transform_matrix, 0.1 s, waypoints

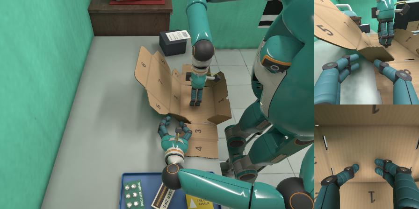R 348 -39 819, 1 1 -100, 7 100 1, 36, tips 0 -26 145, 12 26 146, -12 27 146. L 439 104 837, -9 -97 -24, -98 13 -15, 34, tips 0 26 145, 12 -26 147, -12 -25 146. Base. Camera 514 585 1500, -1 -65 -76, -100 2 0
right matrix: -0.998 0.066 0.009 0.348 0.066 0.998 0.008 -0.039 -0.009 0.008 -1.000 0.819; gripper: 0.036; thumb: 0.000 -0.026 0.145; index: 0.012 0.026 0.146; middle: -0.012 0.027 0.146
left matrix: -0.178 -0.980 -0.088 0.439 -0.223 0.128 -0.967 0.104 0.959 -0.152 -0.241 0.837; gripper: 0.034; thumb: 0.000 0.026 0.145; index: 0.012 -0.026 0.147; middle: -0.012 -0.025 0.146
base: 0.000 0.000 0.000

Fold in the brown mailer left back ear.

right matrix: -0.998 0.064 0.010 0.347 0.064 0.998 0.005 -0.041 -0.010 0.005 -1.000 0.810; gripper: 0.045; thumb: 0.000 -0.029 0.146; index: 0.012 0.036 0.149; middle: -0.012 0.030 0.147
left matrix: -0.172 -0.981 -0.088 0.434 -0.222 0.125 -0.967 0.072 0.960 -0.147 -0.239 0.837; gripper: 0.035; thumb: 0.000 0.027 0.145
base: 0.000 -0.001 0.000
